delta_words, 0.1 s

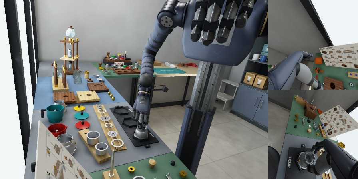R 92 458 758, 0 100 0, -13 0 -99, 45, tips 15 17 124, 24 77 126, 6 76 125, -10 41 63, -21 40 57. L 119 2 299, 0 100 0, 50 0 87, 96, tips 15 12 123, 21 -106 124, 4 -106 125, -13 -107 122, -28 -104 102. Base. Camera 538, 4 35 94, 99 -11 0

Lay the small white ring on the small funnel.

R right 0 open 1t500500500i500500500m500500500r500500503l501500502 L right 0 B500500500
